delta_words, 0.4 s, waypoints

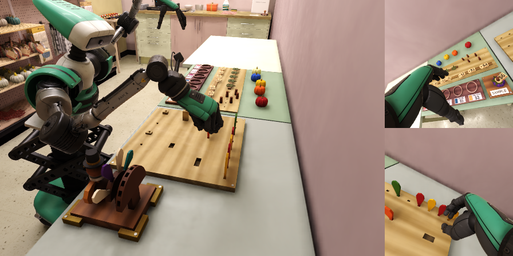R 45 360 599, 10 97 22, 97 -4 -26, 17, tips 15 31 124, 23 63 125, 7 63 125, -10 40 65, -21 39 59. L -98 190 1246, 0 100 0, -100 0 -1, 96, tips 15 12 123, 21 -106 124, 4 -106 125, -13 -107 122, -28 -104 102. Base. Camera 502, 1 52 86, 100 -2 0

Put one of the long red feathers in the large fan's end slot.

R right 98 down 36 away 90 tipnear 4 cw 1 tipleft 2 open 1t500500500i500500500m500500500r500500500l500500500 L right 0 B500500500
